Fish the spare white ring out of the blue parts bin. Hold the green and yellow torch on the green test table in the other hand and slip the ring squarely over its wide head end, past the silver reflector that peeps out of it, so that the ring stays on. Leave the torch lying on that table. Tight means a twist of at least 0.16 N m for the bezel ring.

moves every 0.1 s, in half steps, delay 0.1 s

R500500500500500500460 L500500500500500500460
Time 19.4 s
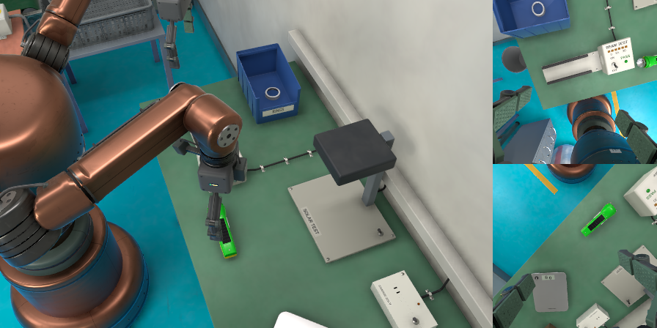C552 R483724390500600500519500598138e404673351 L453716512500600500481500402138e403670580

R499506504500504500460 L505502503500498500460
R498516510500512500460 L514508510500492500460
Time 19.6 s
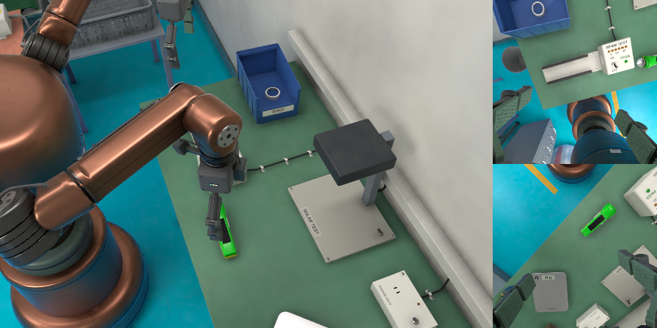C552 R483724390500600500519500598134e404673351 L453716512500600500481500402134e403670580

R495534521500524500460 L532520522500484500460
R492554533500538500460 L551532535500476500460
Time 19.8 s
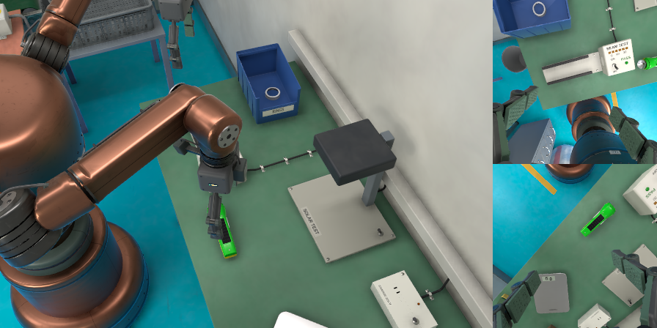C552 R483725391500600500522500597118e404673351 L455717513500600500483500401119e403670580

R489576547500552500460 L570546550500468500460
R489594557500564500460e511510507 L588554560500460500467
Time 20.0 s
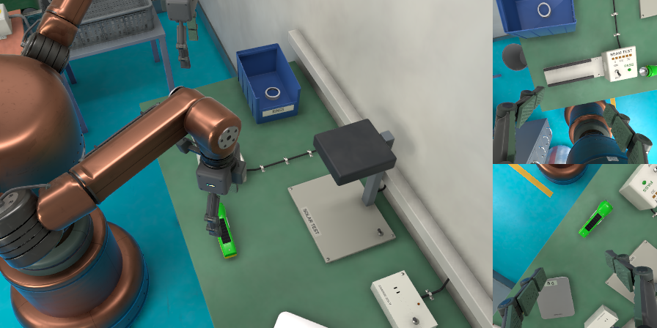C552 R483730394500600500533500595100e405674351 L459719516500600500490500400100e404671581

R487606563500572500468e514510511 L599560569500454500500
R486610567500574500500e518510519 L603564570500452498500
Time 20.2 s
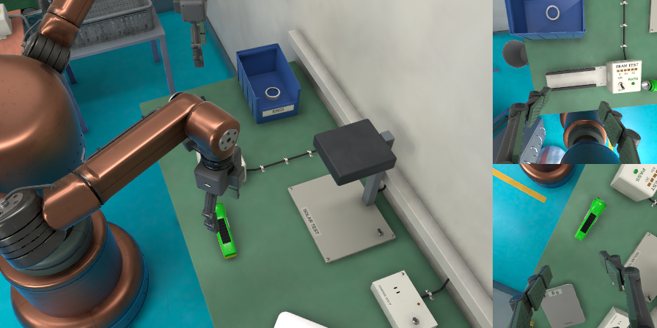C552 R482738399500600500549500587082e406675351 L466724521499600500501500400082e405672581

R484610566500576500500e522512522 L604566572500452498500
R484612568502576499500e527514527 L604566572500452498500
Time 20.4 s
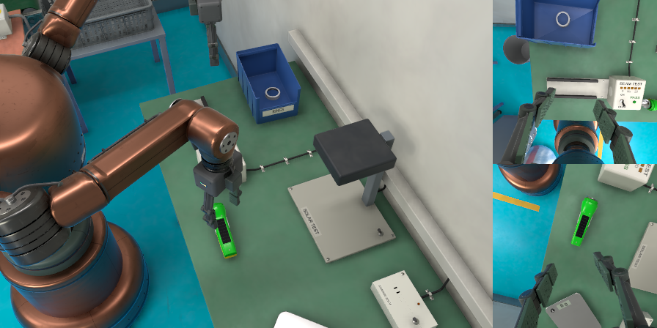C552 R481744403500600499562501578068e407675353 L472728525499600499512500401072e407674581

R485612564502574499500 L606566573500452498500
R488616561502568499500 L606566573502450499500
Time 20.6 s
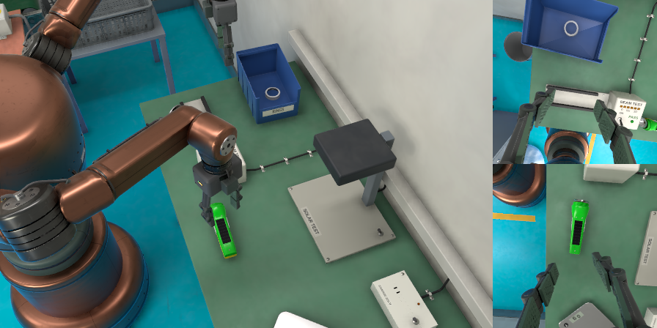C552 R480755409500600499580500559064e409676355 L483734532499600499528500404072e410675580

R489614547500556500500 L607566571503450497500
R492608533500540500500 L605564570501450496500
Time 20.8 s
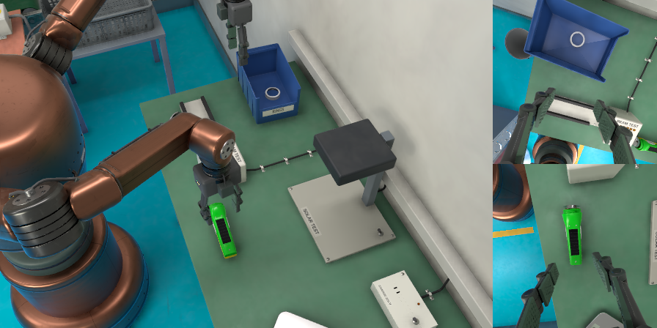C552 R479765414500600500590500543064e411678357 L491740538499600500541500409072e413677578

R495592521502524500500e521530513 L603566568501452496500
R498570510502512499500 L601568567500454498500
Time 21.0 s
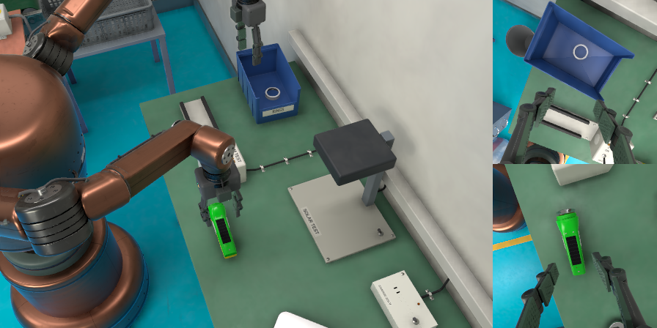C552 R478772416500600499594501535064e414681360 L498744542499600500550500413072e418679575

R499546506 L589578558500460498500
L575590549500466498500
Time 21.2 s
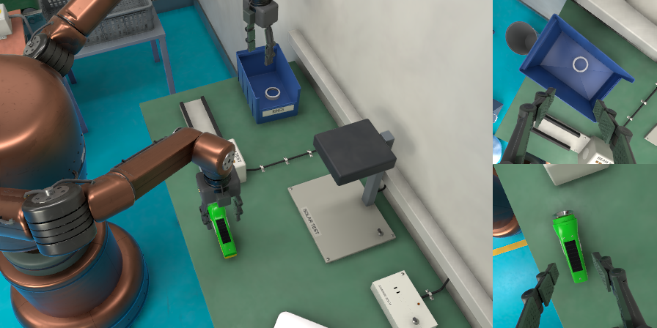C552 R478779418500600500595500530064e416683360 L508750549499600499563500423072e423682572

R498508500 L552606533501476496500
R498502500500500500500 L530620520
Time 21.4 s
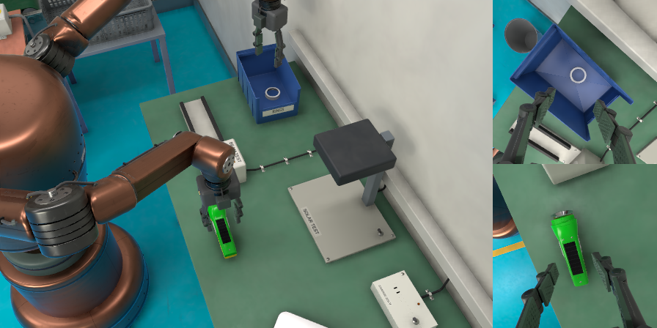C552 R478781418500600500595500530064e416684360 L514758553499600499570501429072e428686569

L515624508
L506620501500498498500
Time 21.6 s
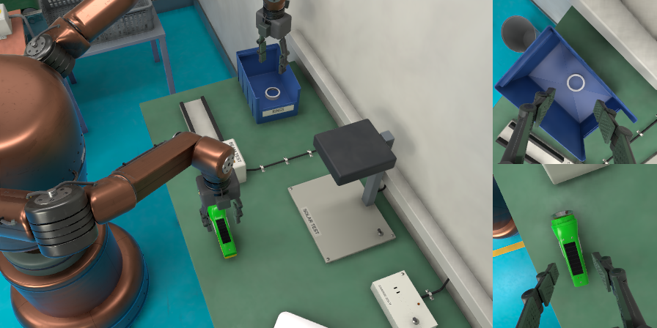C552 R478781418500600500595500530064e416684360 L516768555499600500573500432072e431691569

L502600500
L498574500
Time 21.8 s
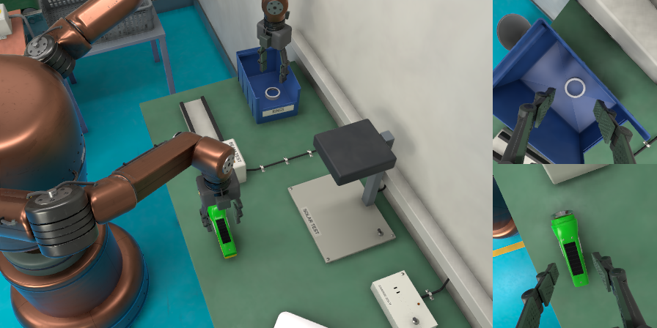C552 R478782418500600500595500530064e416684360 L517777555500600500573500432072e432695569

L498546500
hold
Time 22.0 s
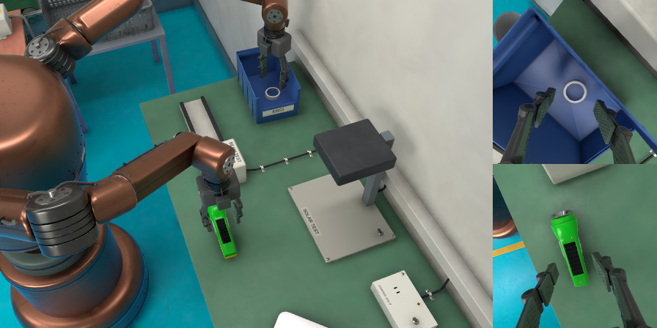C552 R478782418500600500595500530064e416684360 L517783555500600500573500432072e433698569

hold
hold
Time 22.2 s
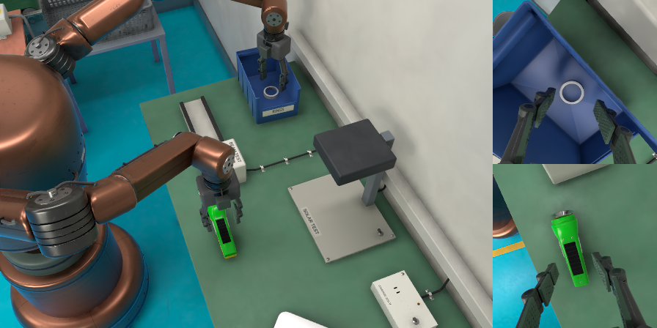C552 R478782418500600500595500530064e416684360 L517785555500600500573500432072e433699570

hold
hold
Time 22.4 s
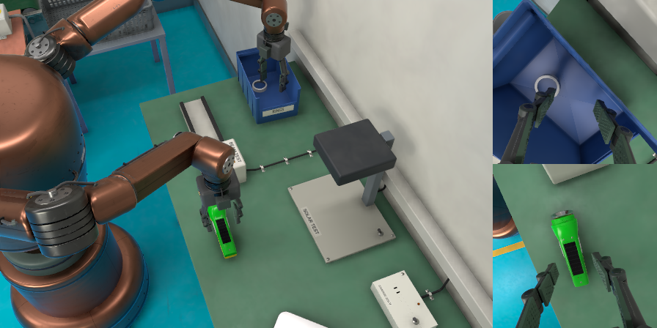C552 R478782418500600500595500530064e416684360 L517785555500600500573500432072e433699570

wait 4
R501508496 L490498506500502500500
R500522492 L478500515500504500500
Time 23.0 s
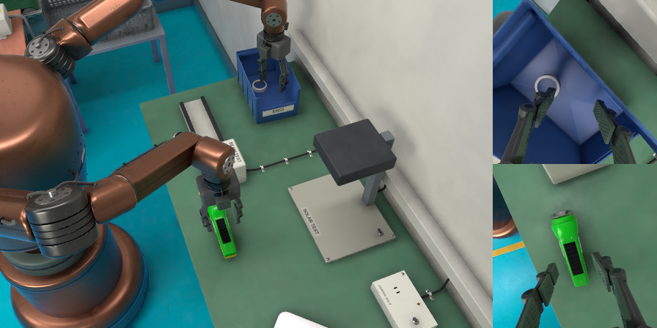C552 R478782418500600500595500530064e416684360 L517785555500600500573500432072e433699570

R501542486 L462502530500506500500
R502558482 L449504541500508500500e459484542
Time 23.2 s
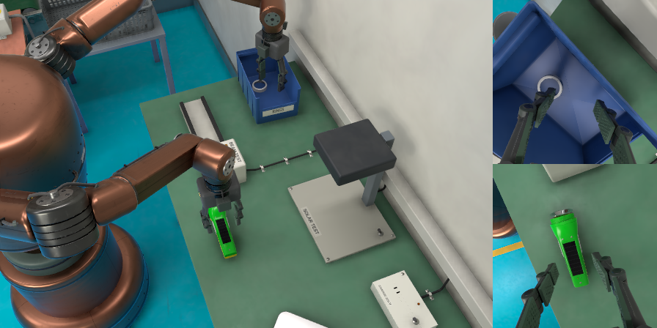C552 R478783417500600500595500530064e416685360 L515785556500600500572500431072e432698571

R502564482 L446514545500510500500
R501560488 L450524539
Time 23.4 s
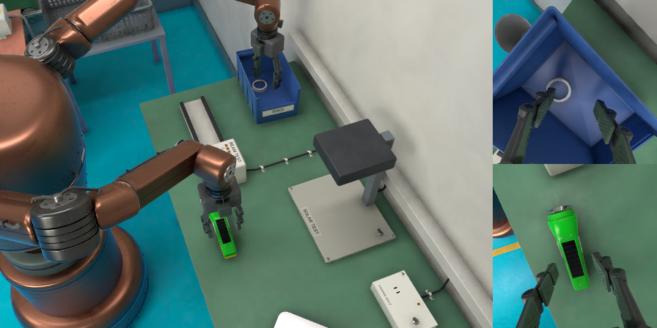C552 R478788416500600500595500530064e417687360 L511786560500600500571500430072e429697574

R499548494 L464540529500506500500
R499536498 L480550516
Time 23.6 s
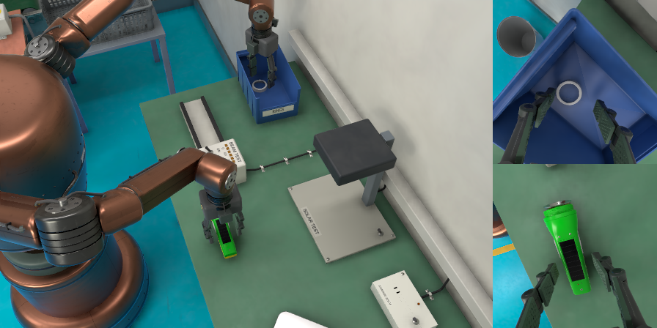C552 R479793415500600500595500530064e418690359 L507788563500600500569500428072e425696578

R500522498 L492548506
L498538500
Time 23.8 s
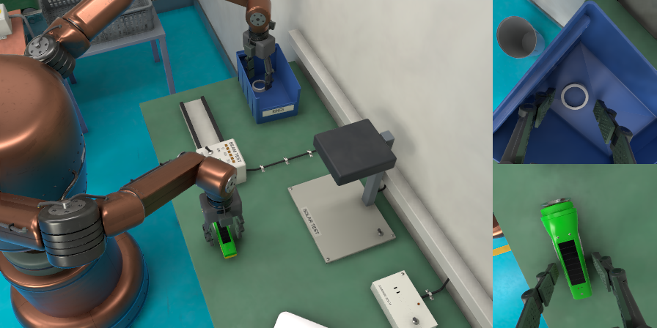C552 R479796415500600500595500530064e419692359 L505792564500600500569500427072e424698579

L500522498
L500510500
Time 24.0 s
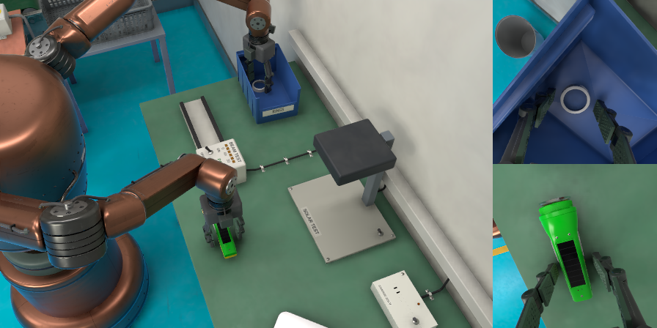C552 R479797414500600500595500530064e419693359 L505795564500600500568500427072e425699579

hold
R498500500500500500460 L498500500500500500460
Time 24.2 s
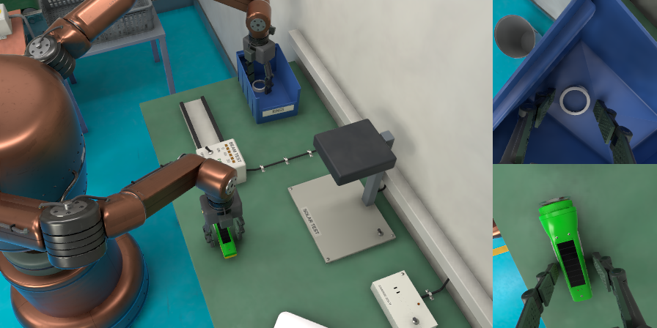C552 R479797414500600500595500530064e419693359 L505796564500600500569500427072e425700579

R498500500500500500460 L498498500500500500460
R498500500500500500460 L498498500500500500460
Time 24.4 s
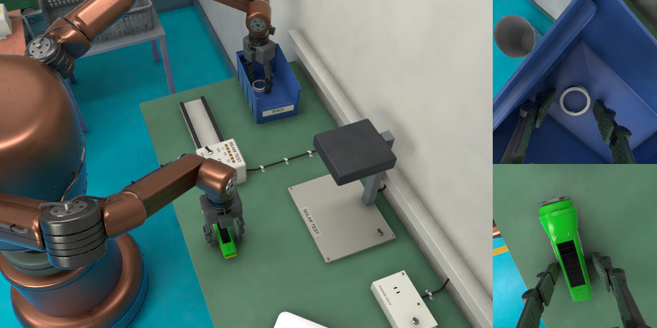C552 R479797414500600500595500530060e419693359 L505796564500600500568500427067e425700579

R498498500500500500460 L500498500500500500460
R500498500500500500460 L500500500500500500460
